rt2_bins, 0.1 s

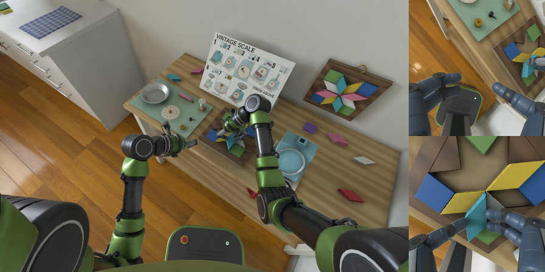R 554 -85 853, 0 1 -100, 23 -97 -1, 27, tips 0 -22 129, 12 22 131, -12 22 131. L 442 124 941, 37 -10 -92, 25 -95 20, 48, tips 0 33 130, 12 -32 131, -12 -32 131. Base. Camera 101 5 1621, 51 4 -86, 7 -100 0

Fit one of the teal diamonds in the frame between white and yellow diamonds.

0 128 128 125 128 128 128 230 128 128 128 128 128 128 128 128 128 128 128 128 128 128 128 157 128 128 128 128 128 128 128 128 128 128 128 128
